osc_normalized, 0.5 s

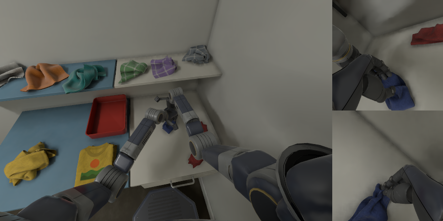R 652 -137 788, -17 0 -99, 99 0 -17, 0, tips 15 48 123, 23 55 127, 2 48 126, -12 47 121, -27 49 109. L 529 -128 819, 6 -6 -100, -67 74 -8, 23, tips 15 -28 124, 21 -66 125, 4 -66 125, -12 -66 121, -28 -68 109. Base. Head -10 52. Camera 113 -18 1490, 60 -10 -79, -17 -98 0

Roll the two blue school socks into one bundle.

[0.000, 0.000, 0.000, 0.000, 0.000, 0.000, 1.00, 0.000, 0.000, 0.000, 0.000, 0.000, 0.000, 0.000, 0.000, 0.000, 0.000, 0.000, 0.000, 0.000, 0.000, 0.000, -0.067, 0.110, 0.047, -0.001, -0.012, 0.001, 0.51, 0.000, 0.000, 0.000, 0.000, 0.000, 0.000, 0.000, 0.000, 0.000, 0.000, 0.000, 0.000, 0.000, 0.000, 0.000, 0.000, 0.000, 0.000, 0.000, 0.000]
